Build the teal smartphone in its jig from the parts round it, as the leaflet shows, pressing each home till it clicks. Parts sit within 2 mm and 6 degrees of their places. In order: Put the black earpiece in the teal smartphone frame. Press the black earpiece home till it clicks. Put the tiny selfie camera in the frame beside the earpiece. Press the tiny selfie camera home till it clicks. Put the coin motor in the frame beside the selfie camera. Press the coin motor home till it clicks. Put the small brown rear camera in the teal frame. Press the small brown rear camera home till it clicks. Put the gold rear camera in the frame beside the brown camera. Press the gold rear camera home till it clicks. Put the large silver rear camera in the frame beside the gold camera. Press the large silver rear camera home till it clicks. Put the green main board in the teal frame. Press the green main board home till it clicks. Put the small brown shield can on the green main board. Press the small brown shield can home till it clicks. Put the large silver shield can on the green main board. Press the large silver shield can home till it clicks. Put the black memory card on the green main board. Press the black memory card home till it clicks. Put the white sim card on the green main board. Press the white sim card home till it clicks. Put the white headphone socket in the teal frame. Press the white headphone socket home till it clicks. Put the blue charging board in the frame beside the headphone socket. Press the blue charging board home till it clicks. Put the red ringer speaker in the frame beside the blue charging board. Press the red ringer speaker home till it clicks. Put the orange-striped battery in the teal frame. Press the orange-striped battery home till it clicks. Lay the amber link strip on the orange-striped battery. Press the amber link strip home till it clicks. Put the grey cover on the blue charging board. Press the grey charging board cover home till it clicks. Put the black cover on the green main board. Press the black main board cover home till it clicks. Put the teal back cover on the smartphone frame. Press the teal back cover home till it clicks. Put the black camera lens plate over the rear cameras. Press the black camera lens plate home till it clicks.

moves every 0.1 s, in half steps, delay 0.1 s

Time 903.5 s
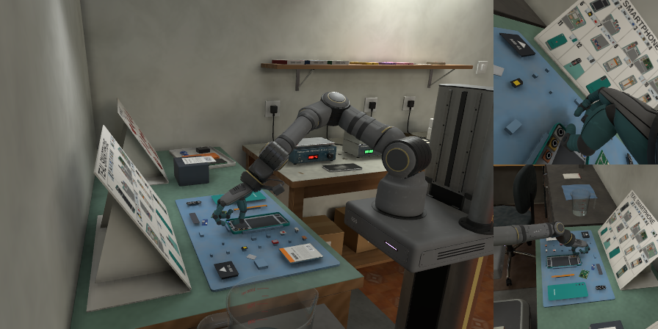C518 R490610458489599496406488468008t514524591i515555592m505536562e569543527

R500518497
R500520500
R500522500
R500522500
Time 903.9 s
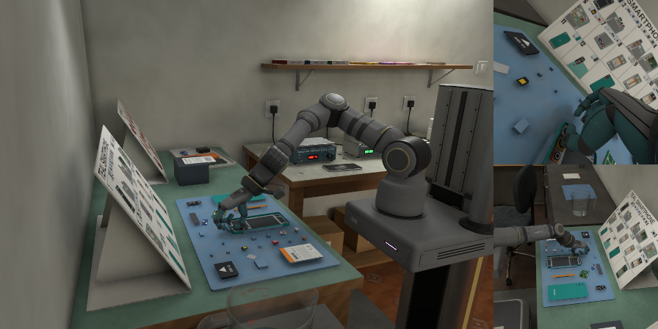C518 R491613457489599496406489468008t514525590i515555592m505536562e568544527

R499524501
R497526500
Rt501498504
hold
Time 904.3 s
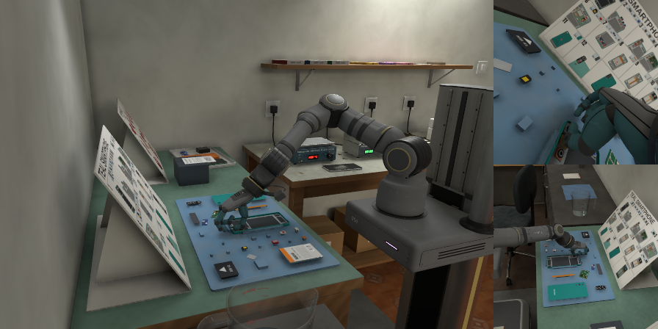C518 R491614458489599496406488468006t514527587i515555592m505536562e568545527

Rt502497506
Rt502496506
Rt502495507
hold
Rt503494508
hold
R497512500t501498504i500498499
R500492500t501504500i501492496m500500498
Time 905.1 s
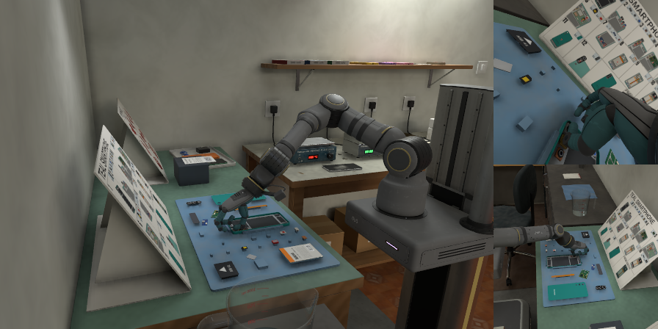C518 R491614458490599496406489468006t514527588i515555592m505536562e567545526

R494474511500506500500t502511496i503486492m500500497
R484462533501516499500t503516493i504484490e516482507
R473460564500532497500t500496502i499505503m500500502e517482508
R461472593501546496500t499493504m500500502e514488508
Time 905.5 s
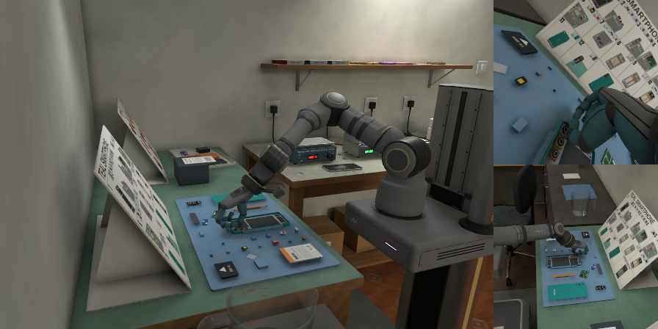C518 R491611459490599496405489470000t515534586i517544586m505536560e569543527

R451490615501558493500e510492504
R445504626501562493500t500496502
R451514615501558493500
R462516589501544496500
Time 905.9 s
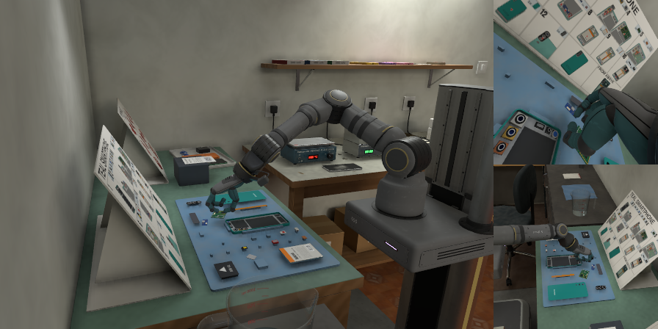C518 R484608475493600499400493498004t514528590i515552591m505536562e571541528

R477514557500528497500
R489510528501514499500
hold
hold
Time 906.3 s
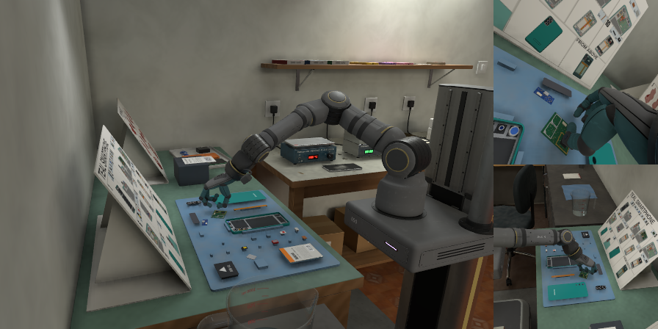C518 R479610487495600500402495518005t515527590i515552591m505536562e570542527

hold
hold
R499508496e497508503
R499516493e493514501
R499522493
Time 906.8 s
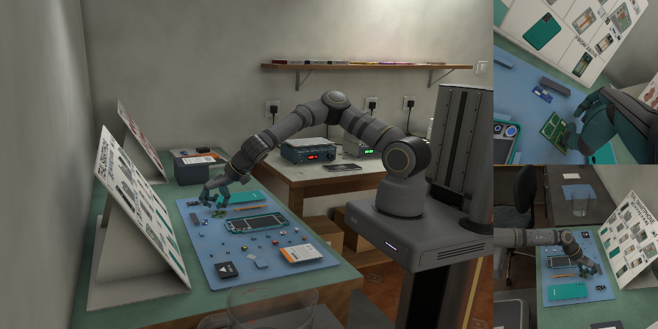C518 R479611487495600501402495518005t515527590i515552591m505536562e569542527

R499522496
R500520497
R500514500
R500508500
